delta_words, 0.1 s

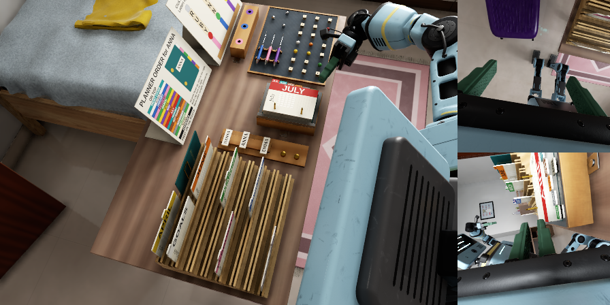R 203 932 699, -62 17 -77, 2 98 20, 13. L -34 648 -66, 0 100 0, 28 0 96, 110. Base. Camera 1036, -8 89 44, 100 9 0

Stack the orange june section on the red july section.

R left 12 up 39 near 9 tipaway 7 ccw 7 tipleft 4 open 8 L near 1 B500500500
